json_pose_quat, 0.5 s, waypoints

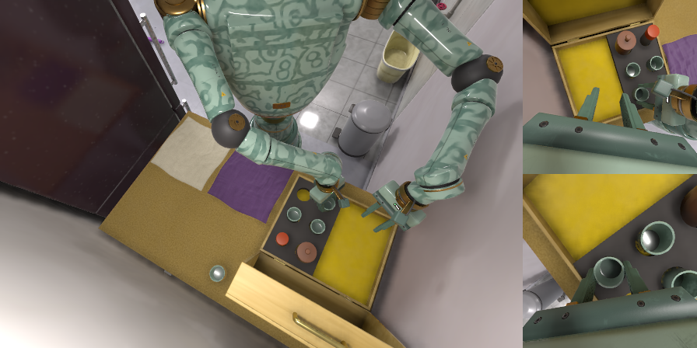R 455 122 52, 25 16 -95, 54 -84 0, 48. L 556 192 200, 18 -36 -91, -90 -44 -1, 38. Base. Camera 656 -112 880, -38 2 -93, 12 99 -2
{"right": {"position": [0.455, 0.122, 0.052], "rotation": [0.044, -0.949, -0.277, -0.145], "gripper": 0.048}, "left": {"position": [0.556, 0.192, 0.200], "rotation": [0.108, 0.828, -0.520, 0.178], "gripper": 0.038}, "base": [0.000, 0.000, 0.000]}

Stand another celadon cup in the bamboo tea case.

{"right": {"position": [0.455, 0.122, 0.040], "gripper": 0.039}}
